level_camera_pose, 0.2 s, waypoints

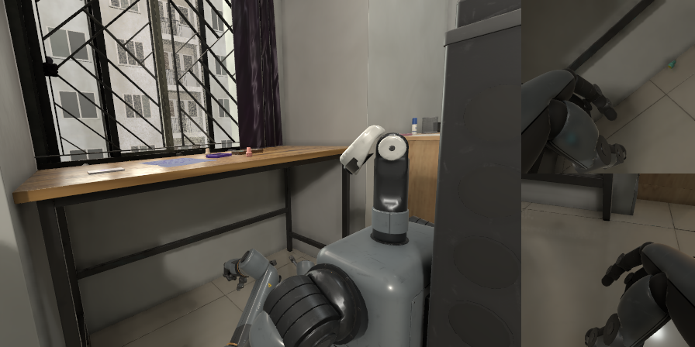R 165 701 1014, -34 85 39, 86 12 49, 37, tips 17 10 123, 27 83 125, 6 44 75, -13 40 67. L -123 551 858, -19 95 25, 54 31 -78, 18, tips 17 -22 124, 26 -70 125, 6 -44 75, -13 -40 66. Base. Camera 854, -1 16 99, 100 5 0
R541675503466585539586512549037t500500500i500500500m500500500r500500500 L469638465481595525554531422018t500500500i500500500m500500500r500500500 B500500500

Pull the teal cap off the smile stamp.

L469638465481595525554532422019 B539500503
